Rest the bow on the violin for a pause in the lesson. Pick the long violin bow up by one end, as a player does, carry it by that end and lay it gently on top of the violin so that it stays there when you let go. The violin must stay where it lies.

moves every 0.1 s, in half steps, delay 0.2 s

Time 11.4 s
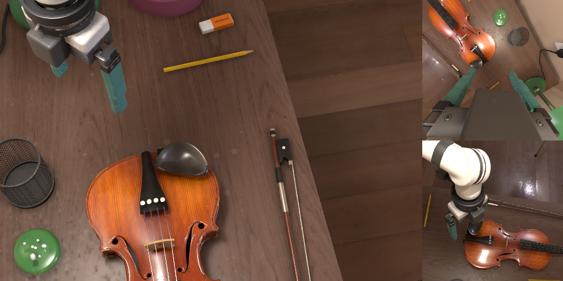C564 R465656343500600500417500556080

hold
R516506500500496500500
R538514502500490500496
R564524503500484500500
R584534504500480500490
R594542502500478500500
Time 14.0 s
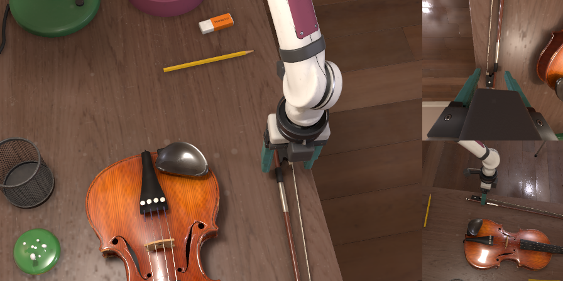C564 R532719345500600501400500491056

R500514500
R502528501
R502534501
R502532501
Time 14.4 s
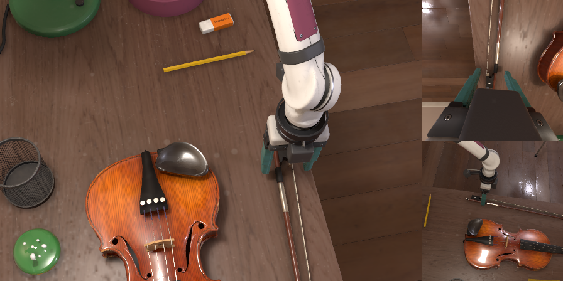C564 R532721345500600500400500491056

R502526501
R500516500
hold
R500502500
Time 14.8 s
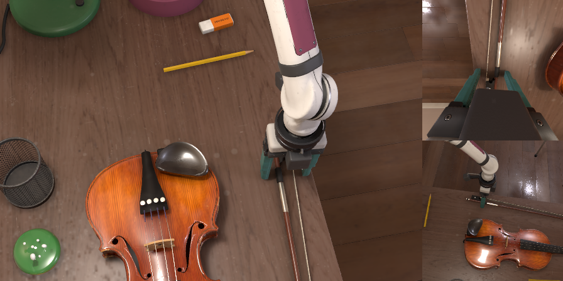C564 R533727346500600501400500491056

hold
R500500500500500500460
R500500500500500500460
R500500500500500500460
R500500500500500500460
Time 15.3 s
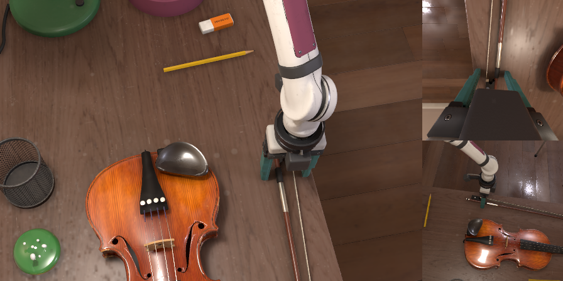C564 R533728345500600500400500491051

R500500500500500500471
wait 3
R500492500
R498482499
R496466499
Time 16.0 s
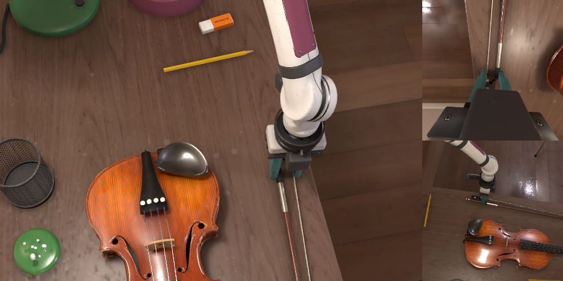C564 R533728345500600500400500491026

R496452499
R490436499
R481426497
R466418497499498502500
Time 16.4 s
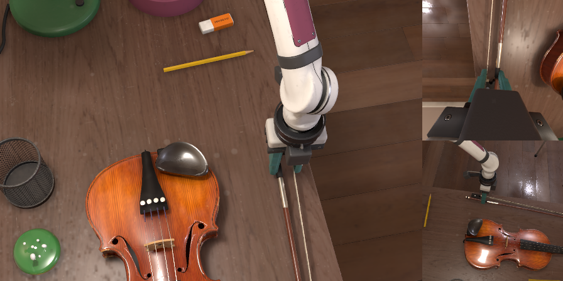C564 R532721346500600501400500491026

R451416495499496502500
R436422494502496501500
R424432492502494501500
R412448492503494503500
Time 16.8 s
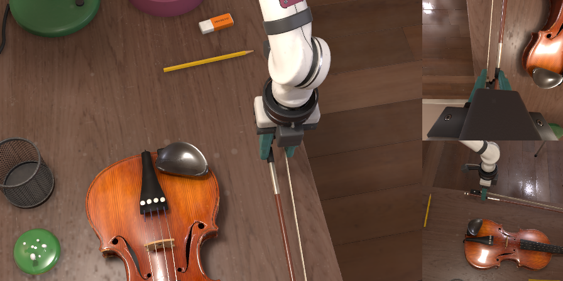C564 R526704345501600500401501489026

R404462491503494503500
R399476491503494503500
R399486491503496503500
R404498491503498503500
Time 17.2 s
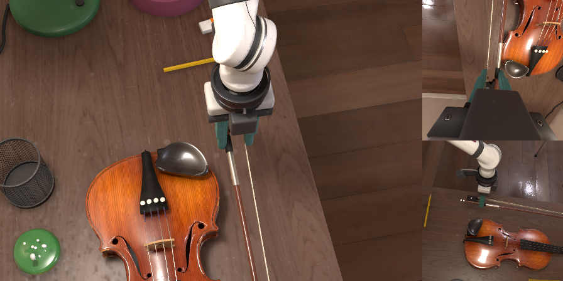C564 R508693343501600502401501484026

R414506492503498503500
R429512493
R443514495
R459512496
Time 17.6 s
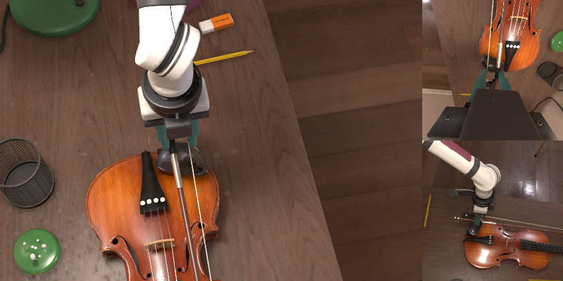C564 R489692342500600505402501482026

R474510496
R489506498
R496502499
hold
